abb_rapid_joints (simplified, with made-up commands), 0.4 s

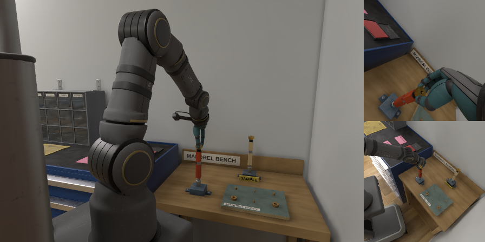R joints 9 9 15 116 17 20 -28, 502 79 976, 0 0 -100, 95 32 0, 15, tips 12 26 103, 21 53 106, 5 53 105. Torso joints 541. Base. Camera -221 -335 1217, 81 56 -17, 56 -83 0
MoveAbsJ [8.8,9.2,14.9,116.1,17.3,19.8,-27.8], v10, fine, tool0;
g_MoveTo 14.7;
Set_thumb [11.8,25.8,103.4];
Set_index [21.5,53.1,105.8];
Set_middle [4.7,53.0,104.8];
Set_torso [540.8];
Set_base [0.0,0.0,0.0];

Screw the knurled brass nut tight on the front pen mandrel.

MoveAbsJ [-37.5,10.1,-23.4,115.5,-32.2,26.4,56.1], v500, fine, tool0;
g_MoveTo 0.1;
Set_thumb [17.1,51.7,92.0];
Set_index [17.8,37.5,99.9];
Set_middle [4.4,40.2,99.3];
Set_base [-0.1,-0.1,0.0];
